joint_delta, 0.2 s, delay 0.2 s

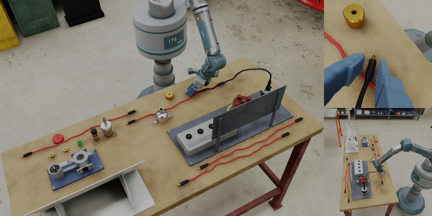R joints 10 61 78 -22 65 -28, 570 -180 28, -41 -27 -87, -53 85 -1, 25. Torso joints 256. Base. Camera 1546 -911 1212, -59 33 -73, 54 84 -6

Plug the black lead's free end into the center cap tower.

R500501499500500499475 B500500500
